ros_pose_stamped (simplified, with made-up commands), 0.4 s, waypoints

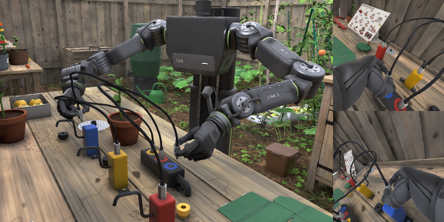R 687 -57 124, 10 90 -43, 98 -15 -9, 3, tips 16 28 91, 15 49 91, 6 39 52, -9 37 46, -19 36 43. L 671 234 88, 43 -76 -49, -85 -52 6, 2, tips 16 -28 90, 15 -49 91, 6 -37 53, -9 -36 47, -18 -35 43. Base. Camera 1215 546 391, -81 -50 -31, -53 85 2
right_pose: {position: {x: 0.6866, y: -0.0575, z: 0.1241}, orientation: {x: -0.656, y: -0.532, z: -0.382, w: 0.375}}
right_gripper: {position: 0.0027}
right_thumb: {thumb_x: 0.0155, thumb_y: 0.0284, thumb_z: 0.0907}
right_index: {index_x: 0.0153, index_y: 0.0488, index_z: 0.0912}
right_middle: {middle_x: 0.0056, middle_y: 0.0385, middle_z: 0.0518}
right_ring: {ring_x: -0.0087, ring_y: 0.0366, ring_z: 0.0460}
right_little: {little_x: -0.0189, little_y: 0.0357, little_z: 0.0426}
left_pose: {position: {x: 0.6714, y: 0.2344, z: 0.0876}, orientation: {x: 0.761, y: -0.408, z: 0.427, w: 0.269}}
left_gripper: {position: 0.0023}
left_thumb: {thumb_x: 0.0160, thumb_y: -0.0282, thumb_z: 0.0899}
left_index: {index_x: 0.0153, index_y: -0.0489, index_z: 0.0908}
left_middle: {middle_x: 0.0055, middle_y: -0.0374, middle_z: 0.0526}
left_ring: {ring_x: -0.0088, ring_y: -0.0358, ring_z: 0.0467}
left_little: {little_x: -0.0182, little_y: -0.0346, little_z: 0.0430}
base: {forward: 0.0000, left: 0.0000, turn_left: 0.000}

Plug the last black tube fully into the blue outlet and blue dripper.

right_pose: {position: {x: 0.6721, y: -0.0435, z: 0.1116}, orientation: {x: -0.656, y: -0.532, z: -0.383, w: 0.375}}
right_gripper: {position: 0.0000}
right_thumb: {thumb_x: 0.0162, thumb_y: 0.0373, thumb_z: 0.0869}
right_index: {index_x: 0.0173, index_y: 0.0390, index_z: 0.0860}
right_middle: {middle_x: 0.0057, middle_y: 0.0385, middle_z: 0.0518}
right_ring: {ring_x: -0.0091, ring_y: 0.0360, ring_z: 0.0464}
right_little: {little_x: -0.0185, little_y: 0.0357, little_z: 0.0429}
left_pose: {position: {x: 0.6713, y: 0.2344, z: 0.0877}, orientation: {x: 0.761, y: -0.407, z: 0.427, w: 0.269}}
left_gripper: {position: 0.0000}
left_thumb: {thumb_x: 0.0150, thumb_y: -0.0362, thumb_z: 0.0859}
left_index: {index_x: 0.0163, index_y: -0.0409, index_z: 0.0868}
left_middle: {middle_x: 0.0055, middle_y: -0.0372, middle_z: 0.0525}
left_ring: {ring_x: -0.0090, ring_y: -0.0360, ring_z: 0.0463}
left_little: {little_x: -0.0178, little_y: -0.0346, little_z: 0.0432}
base: {forward: 0.0001, left: 0.0001, turn_left: 0.000}
